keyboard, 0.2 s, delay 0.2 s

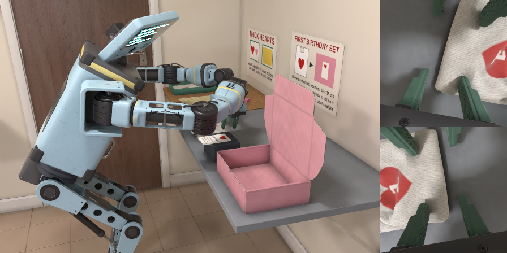R 152 626 1542, -14 95 27, 97 7 24, 43. L 132 630 1631, -4 99 -13, -97 -7 -23, 44. Base. Camera 672, -1 37 93, 100 4 0

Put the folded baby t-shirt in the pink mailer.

R> f10 L> f10
